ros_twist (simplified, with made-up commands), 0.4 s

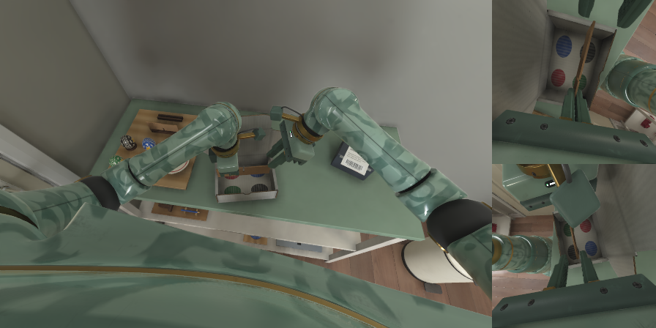R 402 25 166, -17 47 -87, 94 33 -1, 24. L 367 130 116, 4 -7 -100, -94 -34 -1, 2. Base. Head 15 60. Camera 91 16 665, 48 13 -87, 26 -97 0

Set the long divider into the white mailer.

right_twist: {linear: {x: 0.000, y: -0.004, z: 0.000}, angular: {x: 0.00, y: 0.00, z: -0.01}}
right_gripper: {position: 0.024}
left_twist: {linear: {x: 0.001, y: -0.001, z: -0.001}, angular: {x: 0.00, y: 0.00, z: -0.01}}
left_gripper: {position: 0.004}
cmd_vel: {linear: {x: 0.000, y: -0.003}, angular: {z: 0.022}}
head: {pan: 0.00, tilt: 0.00}
